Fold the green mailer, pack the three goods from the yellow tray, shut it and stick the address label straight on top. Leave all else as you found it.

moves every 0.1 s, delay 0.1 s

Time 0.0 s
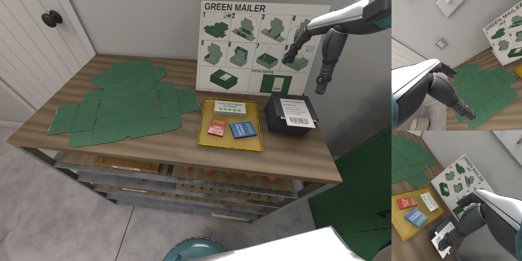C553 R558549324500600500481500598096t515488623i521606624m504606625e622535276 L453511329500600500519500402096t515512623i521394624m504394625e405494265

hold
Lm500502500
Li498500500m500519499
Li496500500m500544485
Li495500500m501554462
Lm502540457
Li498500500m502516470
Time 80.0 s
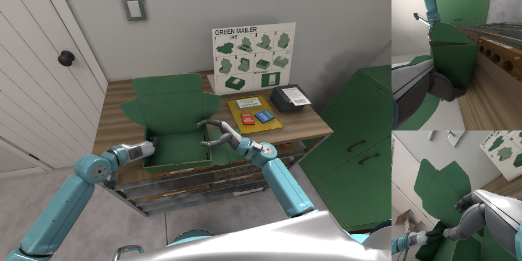C552 R505613329401502486485486598058t516510624i521583625m504584625e575612245 L453629331493561579402509484005t517463624i521444625m504441625e406606226

R510492503508497495500 L499516499t500501500i500499500m500499500
R504494502515493490500 L500511499t500501500i500499500m500499500
R503496501519491487500 L500496500t500502500i500498500m500498500
R505498499519491486500 L500479500t500502500i500498500m500497500e498499494
R509500496519492486500 L501461501t500506500i500493500m500494500e499499499
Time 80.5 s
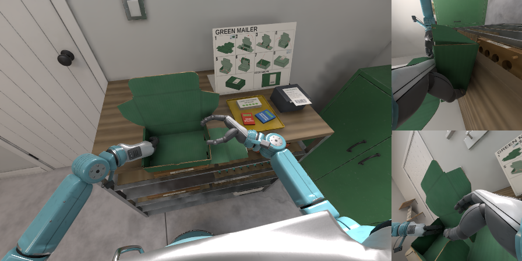C553 R510611328404520478473469591058t516510624i521583625m504583625e581609248 L453627330493560580401507487010t517465624i521441625m504439625e405605225

R512502494519492486500 L502454500504501500500t499504500i500496500m500497500
R515504493520492486500 L504467501494500500500t499508500i500493500m500494500
R516505492519491486500 L508485502483500499500t499506501m500496501
R517508490519491487500 L516498502477501498500m500496501
R519508490519491487500 L523504501476501499500i500498500
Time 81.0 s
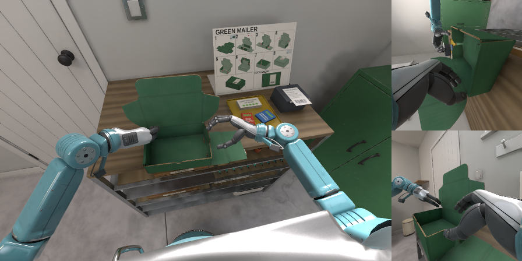C553 R517614325417552478450450571058t516510624i521583625m504583625e589606253 L456613330495569572401506487027t515474624i521432625m504432625e405604233

R520509488519491486500 L528507501476501499500t500501500
R521509488519491486500 L531508501475501498500
R521510487519491487500 L531507501475501498500
R521510487519492487500 L529507501476501498500
R521511486519492486500 L522509501476501498500e512481534
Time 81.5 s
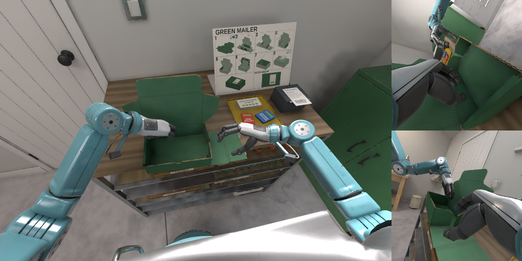C553 R529619319436576489427446542058t516510624i521583625m504583625e598601250 L471617329498594535401503487030t515475624i521431625m504431626e415600253

R520511486519491486500 L514513502477501499500e503478530
R520511487519491487500 L505522502486500499500e501488515
R519512487519491487500 L502530501495500499500
R518512488519491486500 L500529499
R517513489519492486500 L500523500
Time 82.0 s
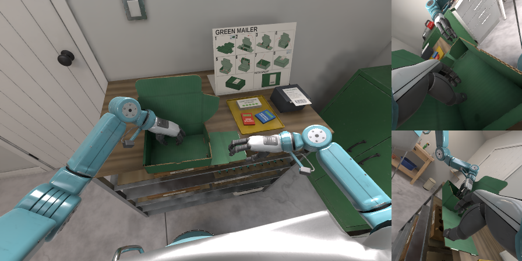C553 R540626313458590510411457511058t516510624i521583625m504583625e606596243 L476628329500600510401501487030t515476624i521431625m504431626e419594264

R516513491519492486500 L500518500
R514514492519492487500 L500515500
R511515494519491487500 L499514499
R509516497519492486500 L499517500
R507517500519492486500 Li500499501
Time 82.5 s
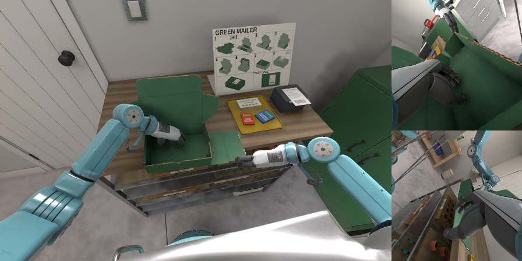C552 R548633310477590537403481485058t516510624i521583625m504583625e610592235 L476633330500599511401501487031t515477624i521432625m504431626e420595263

R505518503519492486500 L498518499t500498500
R502519506519492486500 Lt500497500i500500501m500501500
R500519507518493487500 Lt500492499i500502500m500502499
R500512506511496492500 Lt501490498i500503499m500503499
R500505503
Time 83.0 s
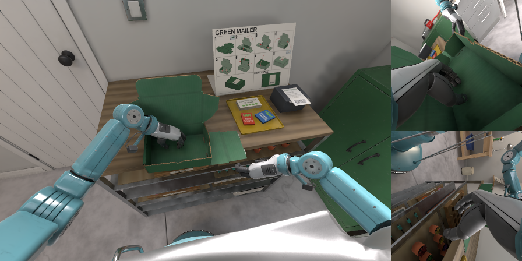C552 R550642312490577564405512471058t516510624i521583625m504583625e609592230 L476633330500599511401501487030t515478624i521433625m504432625e420595263

R500501502500500499500
Lt501489499i500505500
Lt501487498i500506499m500501499
hold
Lt501488498
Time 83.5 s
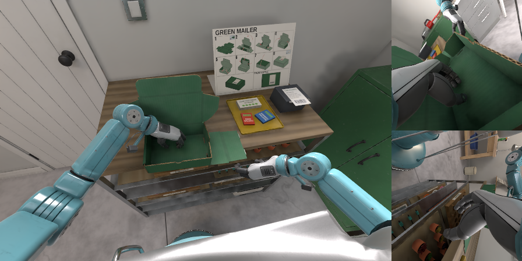C552 R550642313492576565405514471058t516510624i521583625m504583625e609593230 L476633330500599511401501487028t515477624i521433625m504434624e420595263

R500501503 Lt500491499i500502500m500500501
L500517499t500492499m500499501
Lt500493499i500501500
Lm500499500
Lt500495500i500499501
Lm500499500
R499502505
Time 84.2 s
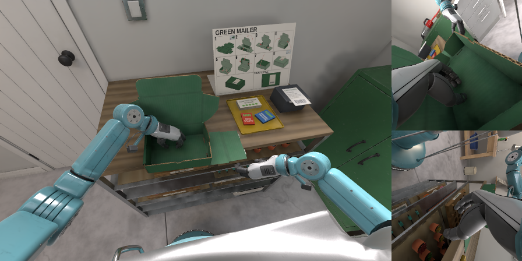C552 R550642313491576565405514471058t516510624i521583625m504583625e609593230 L476633330499599511401500487027t515476624i521436624m504433625e420595263

R499505511 Lt500495500i500498501
R499506514 Lt500496500
R499503513 Li500497501m500499500
R500497509499499503500 Lt500497500
R503489505497499509500 Li500496501
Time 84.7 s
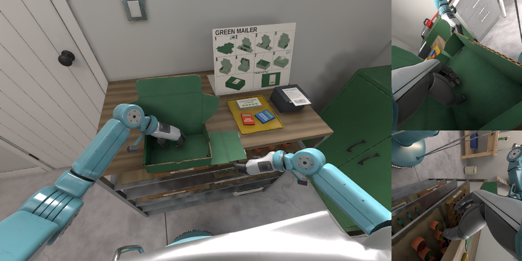C552 R550643317491576564405514471058t516510624i521583625m504583625e608594234 L476633330499599511401500487027t515476624i521436624m504432625e420595263

R505483503495500515500
R504481503493500522500e501499498 Li500497501
R502483503492500524500 Lt500495500i500498501
R499485503492501522500
R496487503493501519500
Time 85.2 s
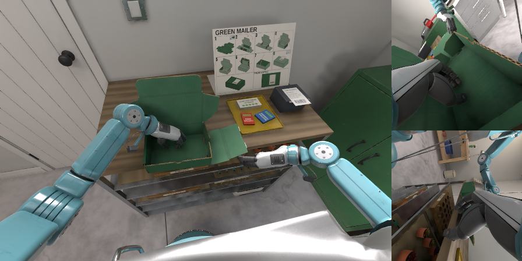C552 R551635318466575556407480470058t516510624i521583625m505583625e609593234 L476633330499599511401500487028t515476624i521436624m504432625e420595263

R495488502493501518500
R493489501493501518500 Lt500496499
R491489501492501518500m499500500 Lt500497500i500497501
R488489501492501518500
R487489501492501518500 Lt500495500
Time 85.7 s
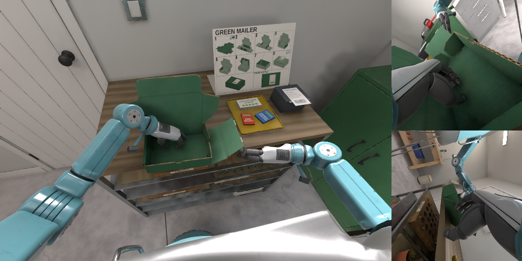C552 R546628317443567548419447477058t516510624i521583625m504582625e604597235 L476633330499599511401501487028t515477624i521436624m504432625e420595263

R481487504492501519500 Lt500494499i500498500m500501500
R472484511491500520500
R465483520490500518500 Lt500494500
R464485529491500512500 Lt500492500i500500501m500501500
R465489533493499505500m500502500e485506534 Lt501489499i500502500m500502500
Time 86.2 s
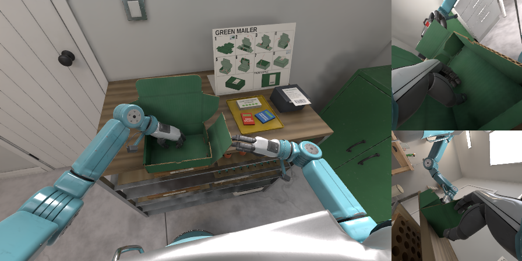C552 R532619322423551540441420488057t516510624i521583625m504582625e594604240 L476633330499599511401500487027t515476624i521435624m504433625e420595263

R467492534495499500500m500501500e489502536 Lt501490499m500501500
R470494531496499498500i500501501 Lt500492499i500501500
R472495528497498498500i500502501 Lt500494499i500499500m500499500
R472500520497498499500 Lt500496500i500498501
R471507509 Lm500498500
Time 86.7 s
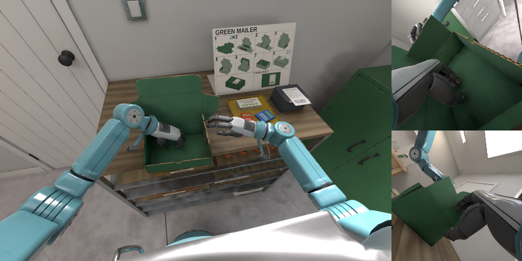C552 R516615337422553533442419492058t516510624i521583626m504583625e587606258 L476633330498599511401500487027t515476624i521435624m504434625e420595263

R474510501500500497500t500501500i499500500m500499500 Lt500497500i500497501
R483508500502500490500 Lt500497500
R492505501502500489500
Ri501500499
R500502501500500498500 Lt500496500
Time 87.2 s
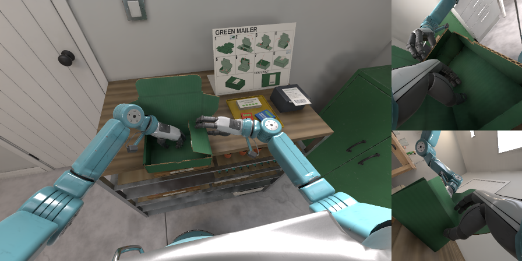C552 R507617338428560533434426491057t516511624i520583626m504583625e583606262 L476633330499599511401500487028t515476624i521436624m504432625e420595263

Li500498501
Ri501499500
Ri501498501
R498502502500500496500t500503500m500499500
R495504501501500490500t500507500i500495500m500498500
R494505501502500485500t500512499i500491500m500496500
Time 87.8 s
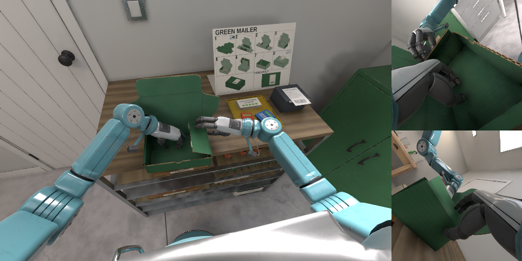C552 R507618337429562533432427491056t516512624i521583625m504582625e584605262 L476633330499599511401500487028t515476624i521436624m504432625e420595263

R494505501502500483500t501517498i500487499m500494499
R495505501502500482500t501510498i500492499m500497499
R494505501502500482500t501504500i500497500m500498500
R494506501502499482500t500501500i500501500m500500501e507488518 Li500497501
R494507501502499482500t500499500i500502500m500501500 Lt500496500
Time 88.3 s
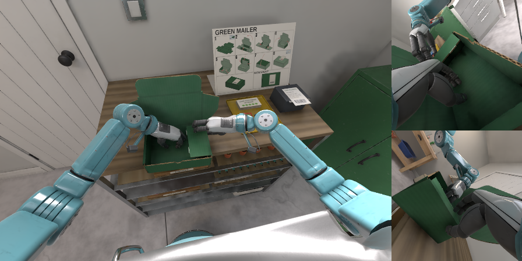C552 R506620337451579536413451489042t515519624i520575625m504577624e590600268 L476633330499599511401500487028t515477624i521436624m504432625e420595263

R495508501502500482500t500501500i500501500m500499500
R495508501502500483500
R497510501502500482500t501500500i501500500m500501500
R498515502502500482500t501506500i501496500m500499500 Lt500497500
R499517502502500484500
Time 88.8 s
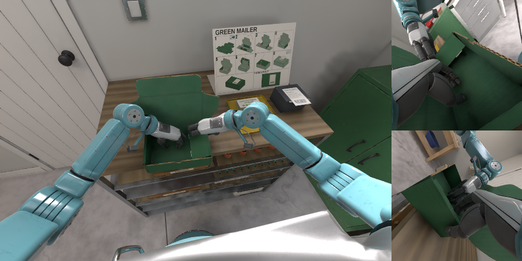C552 R505623337478589540403482487044t514518624i520577625m504577625e589596277 L476633330499599511401500487028t515476624i521436624m504432625e420595263

R501516503501500488500i500496500
R501514502501500491500t501506499i500496500m500498500 Li500497501
R501513502501500492500t501506499i500496500m500497500
R502510502500500494500t501506499i500495499
R501506502t501507499i500495499m500497500
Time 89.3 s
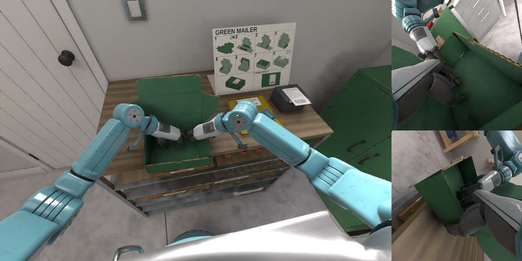C552 R506630337498590543401503487035t515524624i521572625m504574625e585596280 L476633330499599511401500487028t515476624i521436624m504432625e420595263

Rt501507499i500495499m500497500
Rt501508499i500495500m500497500
Rt501509498i500494499m500497499
Rt501511498i500494499m500497499
R500502502t501512497i500493498m500497499
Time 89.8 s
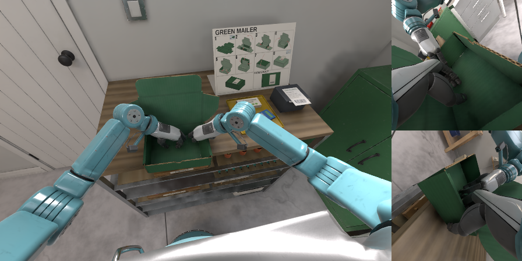C552 R506631337500590543401506487027t515527623i521568625m504570625e585596281 L476633330499599511401500487028t515476624i521436624m504432625e420595263

R501502502t501513497i500492498m500497500
R502502502t501514497i500491498m500497500
R502502502t501515497i500490498
R502502502t502515496i500488497m500497499 Lt500496500
Rt502516495i500486497m500495499
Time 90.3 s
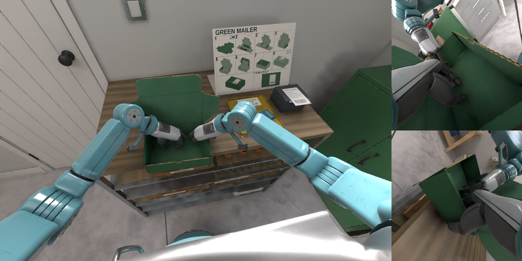C552 R507631337500590543401506487023t515530623i521568625m504566624e586596280 L476633330499599511401500487028t515476624i521436624m504432625e420595263

Rt502517494i500485496
hold
Rt502519494i499484495m501495498
Rt502520493
hold
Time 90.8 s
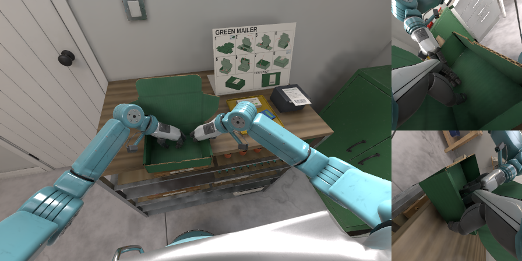C552 R507631337500590543401506487021t515531623i521567625m504565624e586596280 L476633330499599511401500487027t515476624i521436624m504432625e420595263

Rt502523492i500483495m500493498
hold
Rt502524491i499482494
Rt502525491i499483494m500494498
R498502501t503525490i499484494m500494498
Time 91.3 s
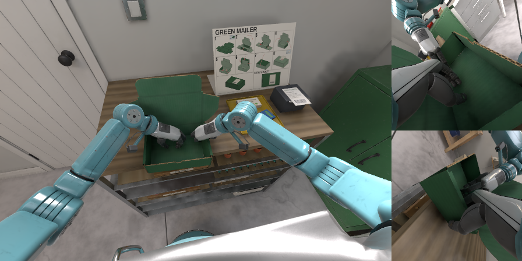C552 R508631338500590543401506488014t515533623i521562624m504562623e586595280 L476633330499599511401500487028t515476624i521436624m504432625e420595263

Rt503525490i500485495m500495498
Rt504525489i500487495m500495498 Lt500496500
Rt504526489i499488495m500496499 Lt500497500
Rt504528488i499487495m500496499
Rt504528487i499486494 Li500496501
Rt504529486m500495498
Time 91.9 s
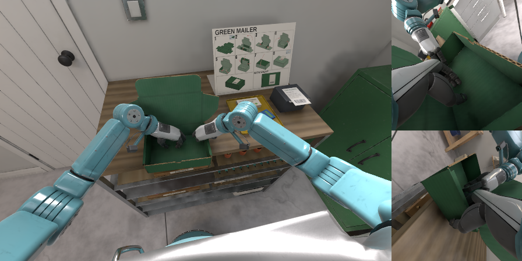C552 R508631338501590543401506488004t515537623i521556623m504557623e586595280 L476633330499599511401500487028t515477624i521436624m504432625e420595263

Lt500496500
Li500497501
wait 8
R496502501m501494497
R497502501
R498502501
R499502501
R500502501
hold
hold
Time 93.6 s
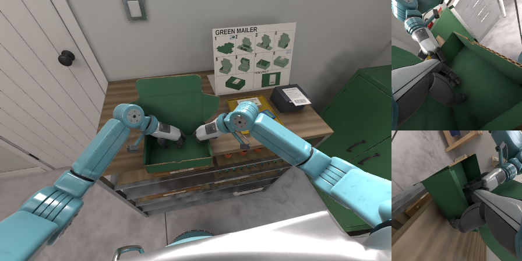C552 R509631338500590543401506488004t515538622i521556624m505557623e587595280 L476633330499599511401500487028t515476624i521436624m504432625e420595263

hold
R500502501508499504500t504525488i499487494 Li500497501
R501502499516499507500t503519492i499490496m500495497
R501502499519500509500t502516494i499493497m500496498 Lt500497500
R500502499518500508500t502513496i499494498m500496498
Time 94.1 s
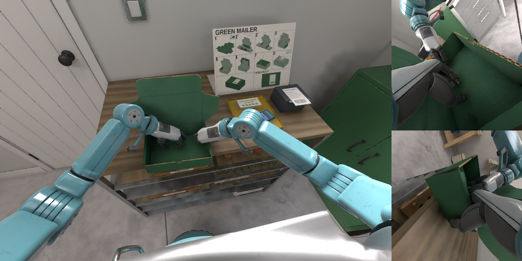C552 R509631338494583555401502487004t515538622i521557624m505558623e590596275 L476633330499599511401500487028t515476624i521436624m504432625e420595263

R500502500515500506500t502511497i499495499m500497498
R500502500513500505500t502507498i500498500
R500502501511500504500t501504499i500499500m500499499
R500503501510500504500t500506498m500498499
R501505500511500504500t499507497
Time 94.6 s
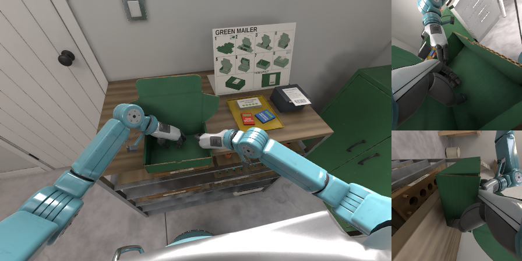C552 R509631338488568572401495488006t516537624i521558624m504558623e595599265 L476633330499599511401500487027t515476624i521436624m504432625e420595263

R501508499512500503500t498509497i500498499
R501512498510499502500t500510497i500496499m500501501
R501515497508499501500t499511497i500495499m500499501
R502516498507499500500
R502517498507498500500
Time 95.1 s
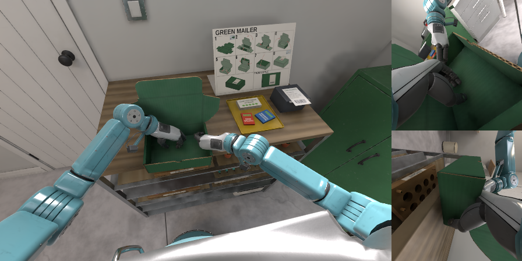C552 R509630338486560579401492489007t518536624i521556624m504558624e594601260 L476633330499599511401500487027t515476624i521436624m504432625e420595264

Ri500497498
hold
hold
R502516498
hold
R502516498508498500500
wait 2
R502509499497498499500t499513496i500496499 L499512497
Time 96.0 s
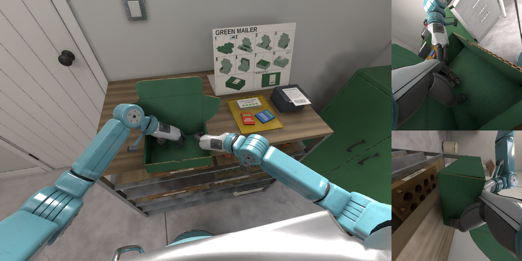C552 R509630338486560579401492489006t517536624i521556624m504558624e594601260 L476633330499599511401500487027t515476624i521436624m504432625e420595264

R502503501489497497500t499514495m500499499e504491516 L499507496499499500500
R500499509493496499500t502514495i499494498m500497499 L498506501
R497499516i499492498m500496499 L497506509499499499500
R495500526502497501500i499492497 L495506519500498499500i501497501
R493500532502496501500t502510497i500493498m500497499 L494506526500497500500
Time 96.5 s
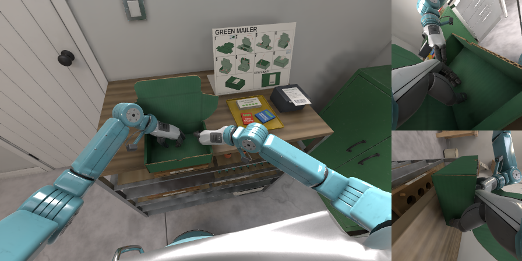C553 R508630341485570570401493486005t515538624i521557624m504559624e595598268 L476633332499600510401501485027t516474624i520434625m504432625e420595264

R493500530501496500500t502509497i500495498 L493506527500497500500t498500500
R495500524t502511496i500494498 L494506522500497500500
R497500513500499500500t503513496 L495506513i500498500
Rt503511496 Lm500499500
Rt502510497i499495498
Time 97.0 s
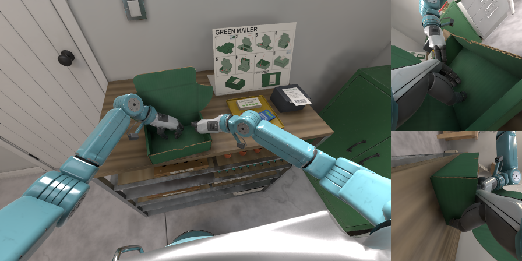C553 R506630353482569570402493482006t515537624i521556624m504559625e591594278 L474633341500600509402501481026t517473624i521433625m504432625e424590270

Rt502509497i499496498m500498499 Lt499502501
L499506500t499501500
Lt499500500i499500500m500501500
hold
R499500498 Lt499499500i500501500
hold
Rt503511496i500494498m500497499
Rt503513496
Rt503514495i500493497m500496498 Lt499500500
L499501500i500500501
